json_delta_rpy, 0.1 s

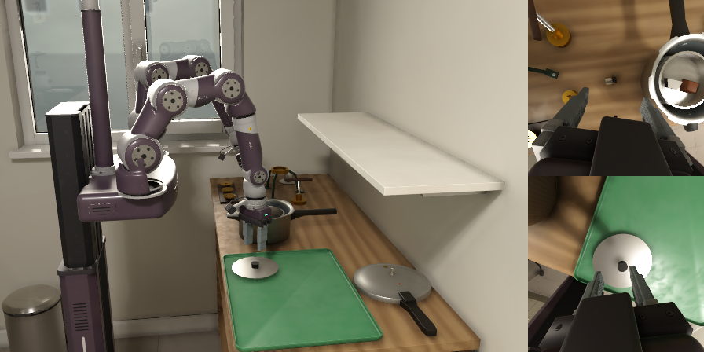R 380 -103 945, 0 0 -100, 59 -81 -1, 48. L 447 328 1011, 36 -14 -92, -36 -93 0, 94. Base. Camera 174 -1520 1601, 16 94 -29, 99 -16 0

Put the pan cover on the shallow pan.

{"right": {"position": {"x": 0.2, "y": -3.8, "z": -6.3}}, "left": {"position": {"x": 0.1, "y": -0.4, "z": 0.1}}}
